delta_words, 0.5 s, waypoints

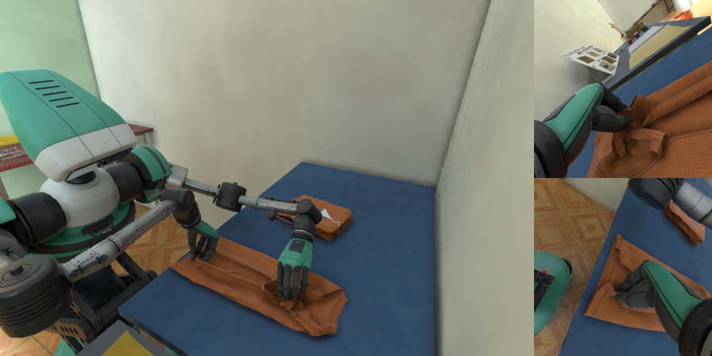R -208 553 655, -20 95 -23, 64 30 71, 0, tips 15 41 125, 22 52 126, 5 51 125, -12 47 121, -28 49 109. L 45 542 506, -13 92 -36, 35 38 86, 0, tips 14 -40 124, 22 -51 126, 4 -47 126, -12 -47 122, -28 -49 109. Base. Camera 585, 0 41 91, 100 -1 0

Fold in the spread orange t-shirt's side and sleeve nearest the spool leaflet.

R right 1 down 1 away 2 tipaway 0t507548470i496472485m500487492r500501500l500500500 L right 3 down 4 away 5 tipaway 0 open 1t508455471i496528484m501512493r500500500l500499500 B500500500
